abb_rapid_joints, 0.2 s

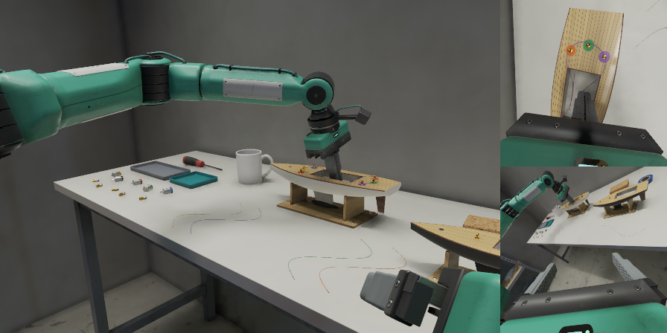R joints 44 21 -21 98 -88 87 -15, 608 -66 975, -2 90 -43, 89 -18 -42, 110. L joints 104 67 -110 80 87 -73 148, 655 584 893, 22 11 -97, -68 -70 -24, 1. Torso joints 537. Camera 477 -300 1153, -2 97 -25, 100 1 -4
T_ROB_R: MoveAbsJ [44.4,21.3,-21.0,97.5,-87.5,86.9,-15.2], vmax, fine, tool0;
T_ROB_R: g_MoveTo 110.0;
T_ROB_L: MoveAbsJ [104.3,67.1,-110.1,79.6,87.3,-72.9,148.4], vmax, fine, tool0;
T_ROB_L: g_MoveTo 0.6;
Set_torso [536.6];

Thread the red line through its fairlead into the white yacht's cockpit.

T_ROB_L: MoveAbsJ [104.2,67.0,-110.1,79.5,87.4,-72.9,148.3], vmax, fine, tool0;
T_ROB_L: g_MoveTo 8.6;
